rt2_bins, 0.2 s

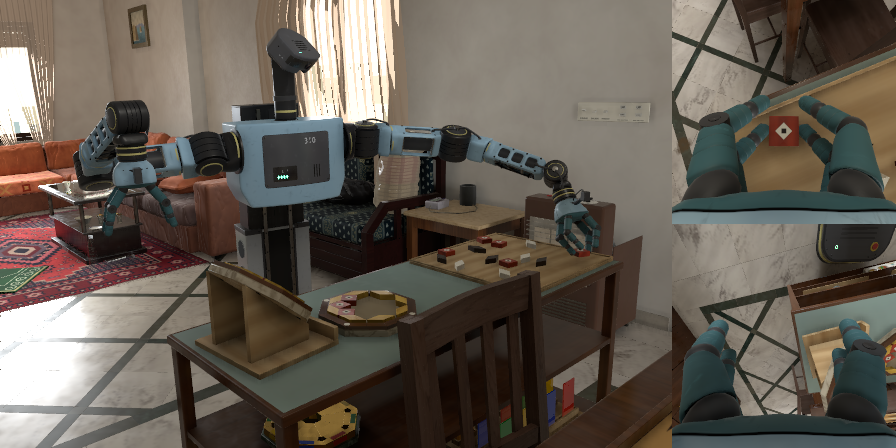R 337 -463 1061, 0 0 -100, 0 100 0, 112, tips 19 -66 131, 19 66 131, -19 66 131, -19 -66 131. L 546 635 881, 59 -11 -80, -19 -98 -1, 29, tips 19 23 131, 19 -22 131, -19 -25 132, -19 25 132. Base. Camera 1610 -652 1342, -87 44 -24, 46 89 -4

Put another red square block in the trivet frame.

0 128 128 128 128 128 128 0 128 128 128 128 128 128 128 128 128 128 128 128 128 128 128 128 128 128 187 128 128 128 128 128 128 128 128 128 128 127 128 128 128 128
